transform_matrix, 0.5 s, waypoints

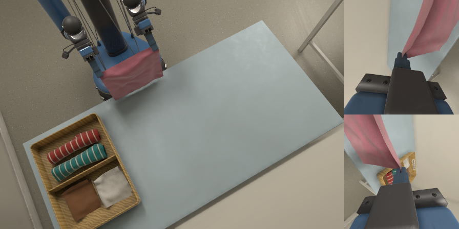R 534 -166 294, 81 0 -59, 59 0 81, 2. L 537 104 294, 81 0 -59, -59 0 -81, 2. Base. Camera 1169 -102 1318, -29 11 -95, 48 88 -4
right matrix: -0.001 0.590 0.808 0.534 1.000 0.003 -0.001 -0.166 -0.003 0.808 -0.590 0.294; gripper: 0.002
left matrix: 0.003 -0.590 0.807 0.537 -1.000 -0.002 0.002 0.104 0.000 -0.807 -0.590 0.294; gripper: 0.002
base: 0.000 0.000 0.000

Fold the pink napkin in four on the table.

right matrix: 0.000 0.612 0.791 0.589 1.000 0.001 -0.001 -0.167 -0.001 0.791 -0.612 0.244; gripper: 0.000
left matrix: 0.003 -0.612 0.791 0.592 -1.000 0.000 0.004 0.105 -0.002 -0.791 -0.612 0.244
